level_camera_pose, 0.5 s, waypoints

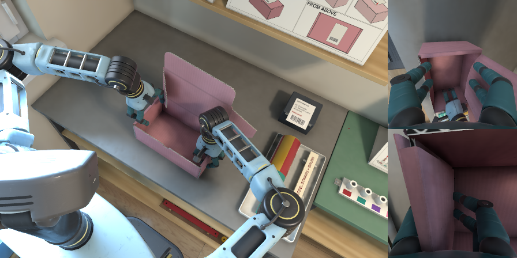R 96 913 378, 1 99 -15, -83 9 54, 3, tips 18 -13 129, 19 6 128, -19 7 127, -19 -12 129. L -101 770 494, 23 96 16, 52 -26 81, 75, tips 19 46 131, 19 -46 131, -19 -46 131, -19 42 131. Base. Camera 940, 5 88 48, 100 -5 0
R524728345501599485417509554003t500500500i500500500m500500500r500500500 L475692373523596516552474581075t500500500i500500500m500500500r500500500 B500500500

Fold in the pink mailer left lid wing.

R524728345501599485417509554000t500520490i500473482m500475484r500531479 L488694380529592525552463577075r500504500 B501500500
